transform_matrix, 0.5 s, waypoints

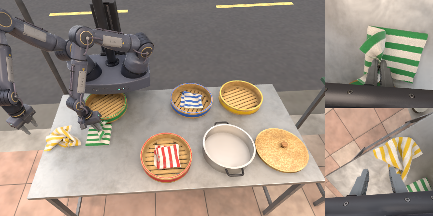R 442 -369 933, -1 0 -100, -90 45 0, 39. L 384 -72 813, 0 26 -97, 0 -97 -26, 5. Base. Camera 1113 254 1796, -65 3 -76, 7 100 -2
right matrix: -0.445 -0.895 -0.007 0.442 -0.895 0.445 -0.004 -0.369 0.006 0.005 -1.000 0.933; gripper: 0.039
left matrix: 1.000 -0.002 -0.002 0.384 -0.001 -0.965 0.261 -0.072 -0.003 -0.261 -0.965 0.813; gripper: 0.005
base: 0.000 0.000 0.000

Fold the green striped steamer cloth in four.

right matrix: -0.445 -0.895 -0.007 0.442 -0.895 0.445 -0.003 -0.369 0.006 0.005 -1.000 0.932
left matrix: 1.000 -0.011 -0.006 0.384 -0.008 -0.946 0.325 -0.098 -0.009 -0.325 -0.946 0.787; gripper: 0.006
